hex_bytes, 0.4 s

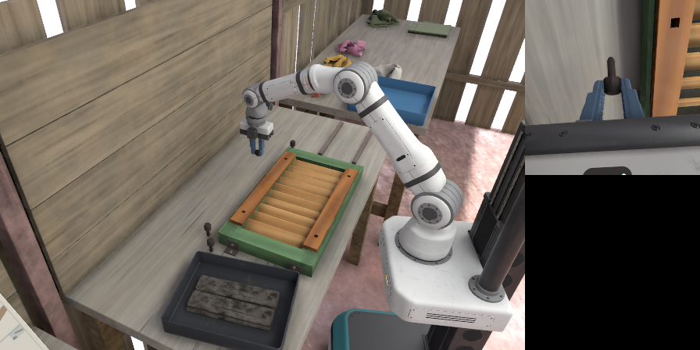R -4 826 1298, 4 100 4, 90 -2 -43, 20. Base. Camera 1733, 1 58 81, 100 -2 0

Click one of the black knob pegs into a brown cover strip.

9239677BC820493805FFF800800800
